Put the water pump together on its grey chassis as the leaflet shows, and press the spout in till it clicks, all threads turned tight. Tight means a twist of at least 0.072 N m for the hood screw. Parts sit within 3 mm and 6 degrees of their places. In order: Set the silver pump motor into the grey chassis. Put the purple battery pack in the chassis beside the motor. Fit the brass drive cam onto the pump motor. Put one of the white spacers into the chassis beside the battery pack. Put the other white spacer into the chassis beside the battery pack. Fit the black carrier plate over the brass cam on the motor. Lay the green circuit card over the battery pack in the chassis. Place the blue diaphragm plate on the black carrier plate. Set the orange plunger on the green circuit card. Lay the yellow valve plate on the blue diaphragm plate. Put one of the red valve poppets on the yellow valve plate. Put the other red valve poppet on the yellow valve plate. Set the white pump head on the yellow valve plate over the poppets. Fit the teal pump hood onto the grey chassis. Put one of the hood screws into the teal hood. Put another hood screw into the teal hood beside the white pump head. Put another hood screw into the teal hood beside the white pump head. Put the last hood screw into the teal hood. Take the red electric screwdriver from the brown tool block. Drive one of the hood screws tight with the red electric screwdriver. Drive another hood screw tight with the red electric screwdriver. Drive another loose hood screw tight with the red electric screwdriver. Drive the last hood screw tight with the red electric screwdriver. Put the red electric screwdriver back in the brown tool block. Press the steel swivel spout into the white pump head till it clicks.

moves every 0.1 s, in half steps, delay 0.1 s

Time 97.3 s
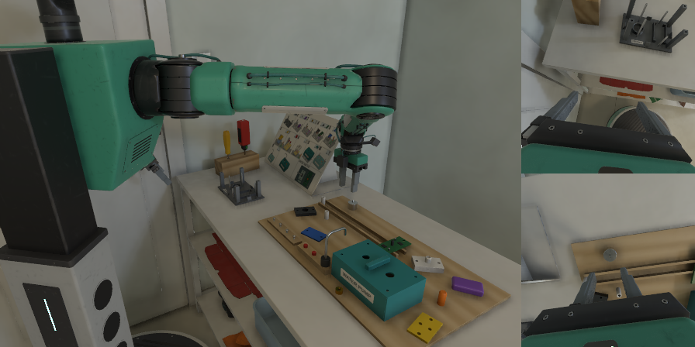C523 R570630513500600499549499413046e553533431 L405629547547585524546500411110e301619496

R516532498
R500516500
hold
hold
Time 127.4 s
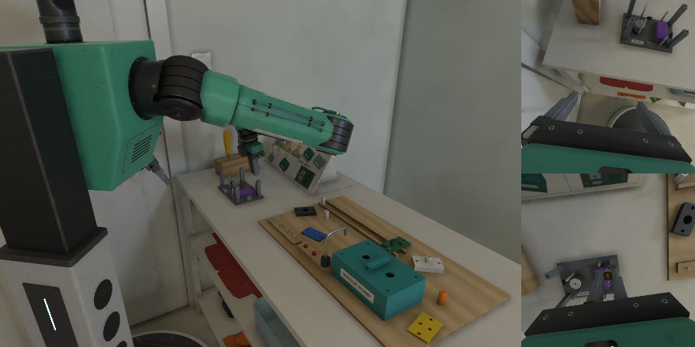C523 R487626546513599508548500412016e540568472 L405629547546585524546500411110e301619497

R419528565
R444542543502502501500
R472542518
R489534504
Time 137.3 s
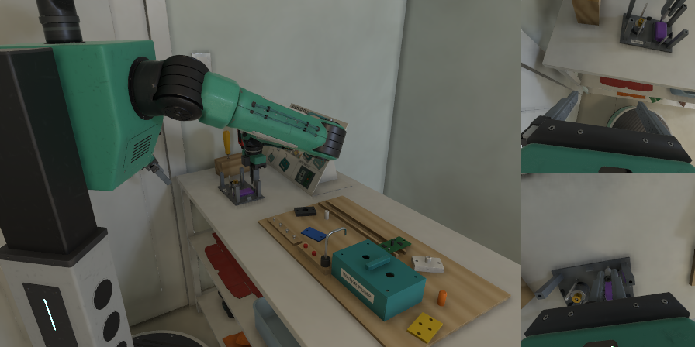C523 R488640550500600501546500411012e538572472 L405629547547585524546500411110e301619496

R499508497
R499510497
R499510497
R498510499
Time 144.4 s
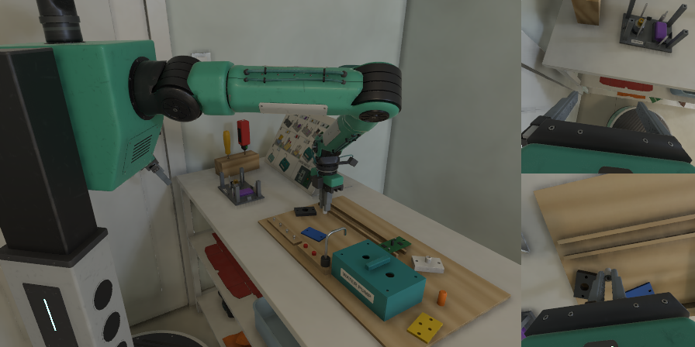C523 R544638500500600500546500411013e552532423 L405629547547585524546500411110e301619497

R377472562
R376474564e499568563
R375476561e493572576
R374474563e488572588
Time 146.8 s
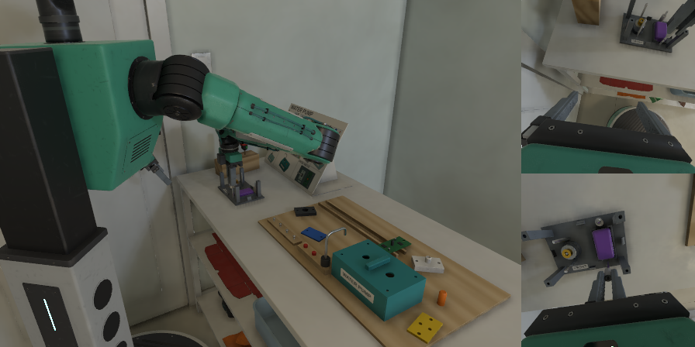C523 R467633539500600500546500411013e535576475 L405629547547585524546500411110e301619496

R499510497
R497512497
R496510498
R496508498
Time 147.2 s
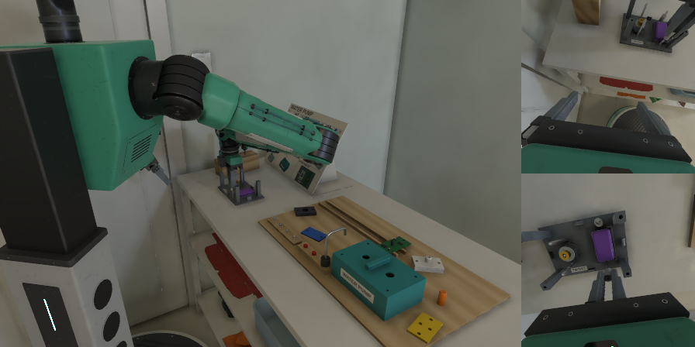C523 R468636539500600500546500411013e534576475 L405629547547585524546500411110e301619496

R496508498
R496510498
R496510498
R496510498
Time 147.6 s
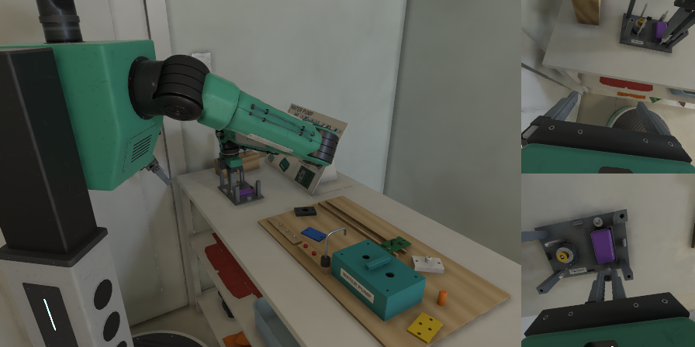C523 R468638539500600500546500411013e534577475 L405629547547585524546500411110e301619496

R496510498
R496510498
R497510497
R499510497
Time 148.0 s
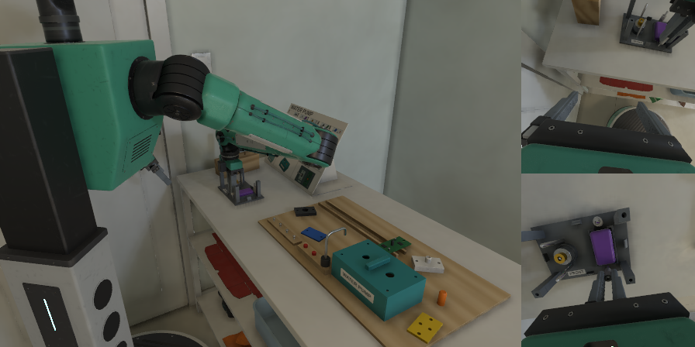C523 R467640539500600500546500411013e534578475 L405629547547585524546500411110e301619496

R498510499
R498510499
R499508497
R499508497
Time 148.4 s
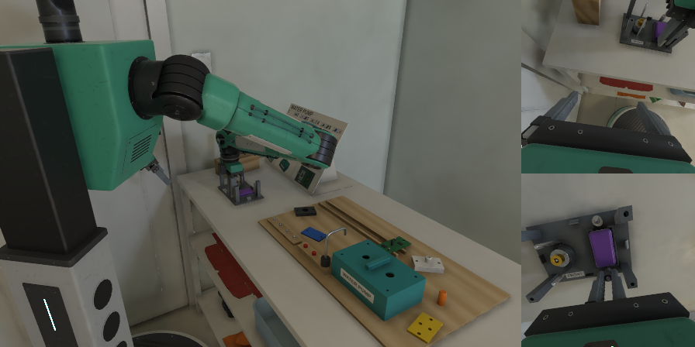C523 R467643539500600500546500411013e533579474 L405629547547585524546500411110e301619496

R498506499
hold
R498500499
hold
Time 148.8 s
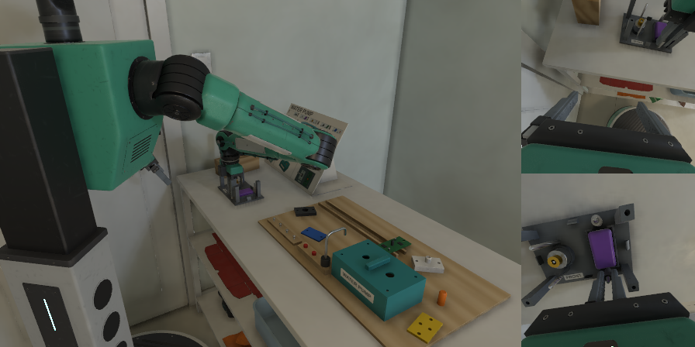C523 R467644539500600500546500411013e533579474 L405629547547585524546500411110e301619496

hold
R499500497500500500510
R499500497500500500506
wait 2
R498486499
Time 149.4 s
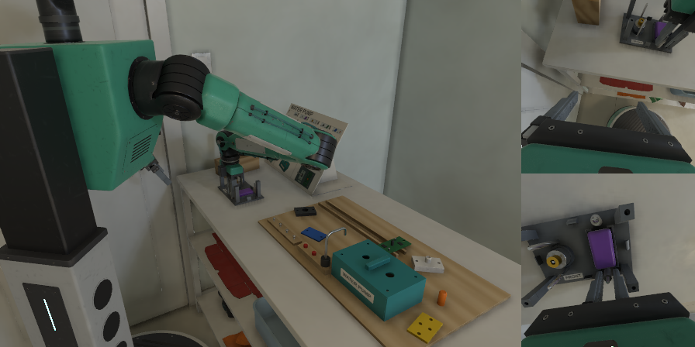C523 R467644539500600500546500411019e533580474 L405629547547585524546500411110e301619496

R498466499
R503432497
R511398494
R542402479500504500500
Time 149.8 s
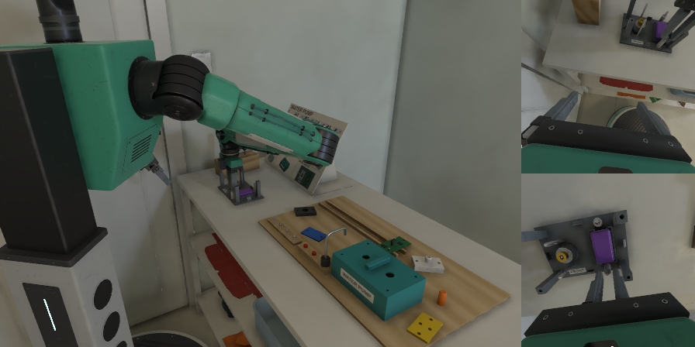C523 R468635539500600500546500411019e534577475 L405629547547585524546500411110e301619496

R585442456498512499500
R618488440498520499500
R626518435500524500500
R626530435500528500539
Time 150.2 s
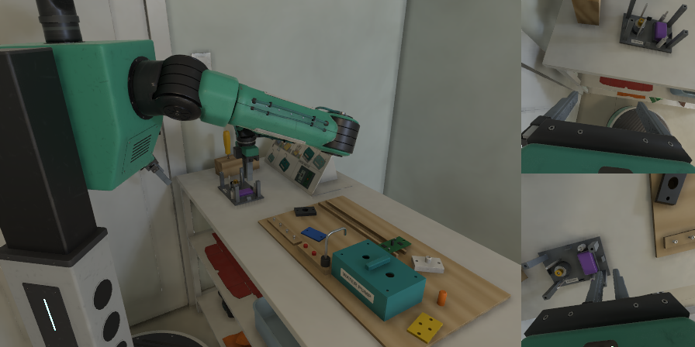C523 R486626530500600500537500407019e544565462 L405629547547585524546500411110e301619496

R626534437500530500500
R626534437500530500500
R623532438500528500500
R613530442501522498500
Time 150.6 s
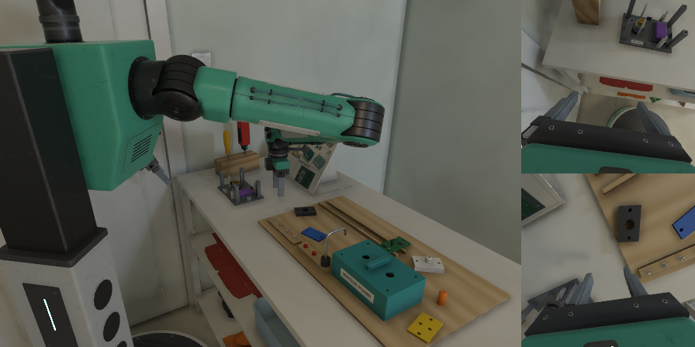C523 R513633517500600500517500401058e551552440 L405629547547585524546500411110e301619496

R595526452501516498500
R565524465500510500500
R535524480
R510520491
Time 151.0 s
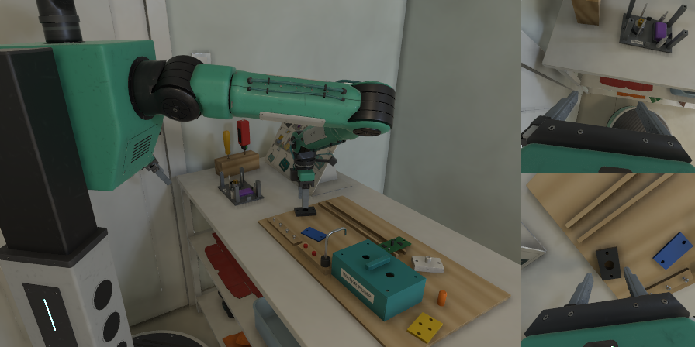C523 R531639509499600500506500400058e553541429 L405629547547585524546500411110e301619496

R502510496
hold
hold
R496512498
R498524499
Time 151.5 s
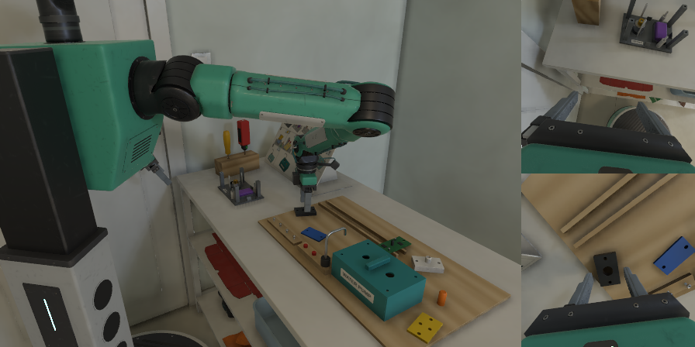C523 R531641508500600500506500400058e553542429 L405629547547585524546500411110e301619496

R498528499
R498520499
hold
hold
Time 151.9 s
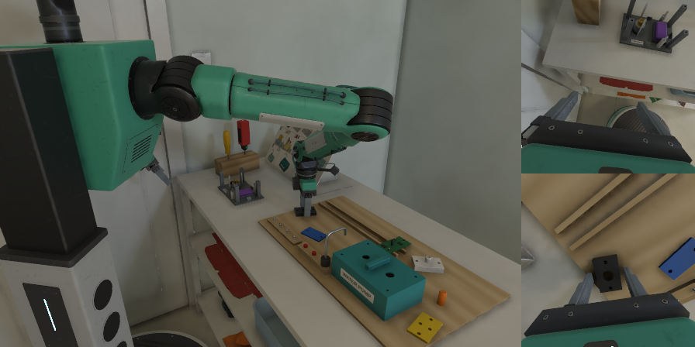C523 R532647508500600500506500400058e552545431 L405629547547585524546500411110e301619496

R498498499
R498498499500500500477
hold
hold
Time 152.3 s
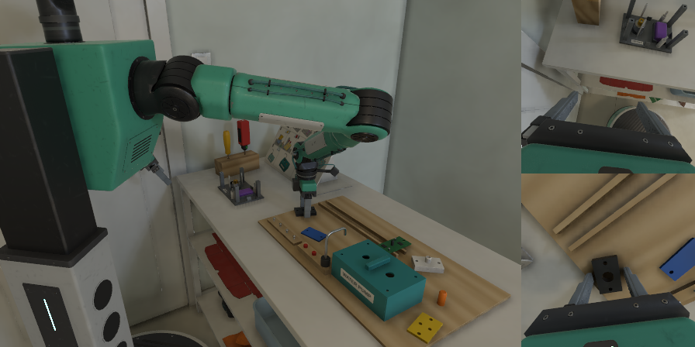C523 R531647508500600500506500400047e552545431 L405629547547585524546500411110e301619496

hold
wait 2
R498478499
R495456502
R477432518501498498500
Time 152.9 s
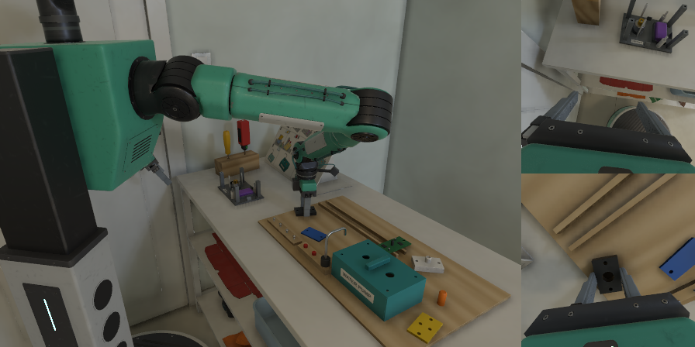C523 R531646508499600500506500400043e552544430 L405629547547585524546500411110e301619496

R450424539500494500500
R424436563498488499500
R405458578498482499500e492562577
R394470587500480500500
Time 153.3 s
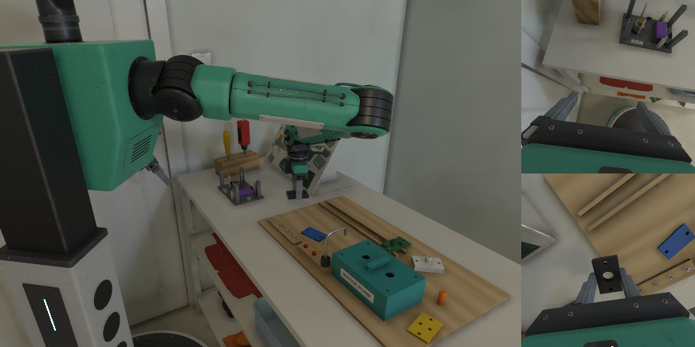C523 R523632516500600500511500401043e552546434 L405629547547585524546500411110e301619496

R395472590500478500500
R394472587500476500500
R394472587502474501500
R394472587502476501500
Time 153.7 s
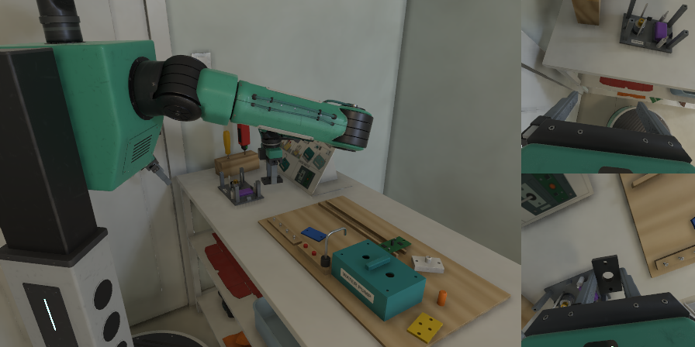C523 R501627534500600499526499403043e548560455 L405629547547585524546500411110e301619497

R395474585500478500500
R398476584501480498500
R402482579503484499500
R426510559502490501500
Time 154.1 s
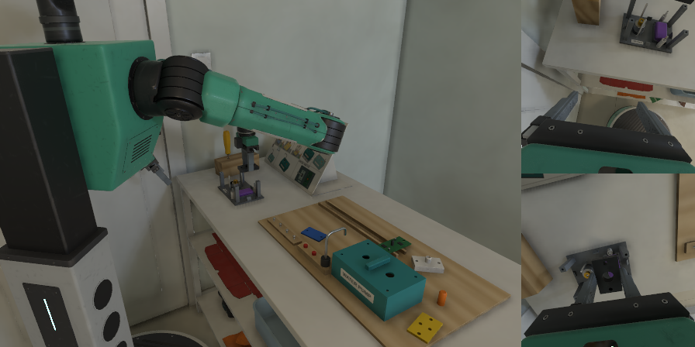C523 R480622552500600499541499409043e537569479 L405629547546585524546500411110e301619496

R454538535
R481544514502498501500
R493534501
R498516499
